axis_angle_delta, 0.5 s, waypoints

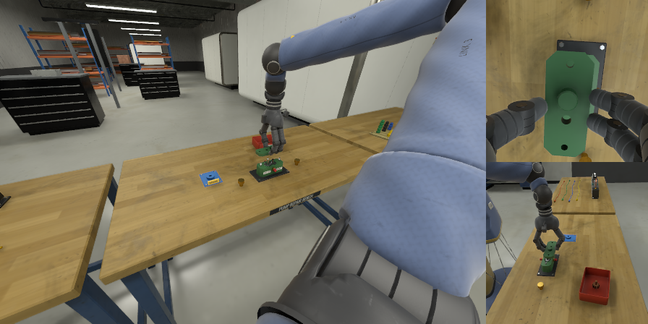R 505 -665 127, 1 -1 -100, -94 35 -2, 45, tips 0 -34 176, 15 34 178, -15 34 178. Camera 114 -74 475, 59 -62 -52, -73 -69 0

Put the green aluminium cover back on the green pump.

position: -1.7 1.2 -1.2; rotation: 0.47 0.88 -0.07 0.6; gripper: 3.0; thumb: 0.0 2.2 -0.7; index: 0.0 -1.8 -0.5; middle: 0.0 -1.9 -0.5
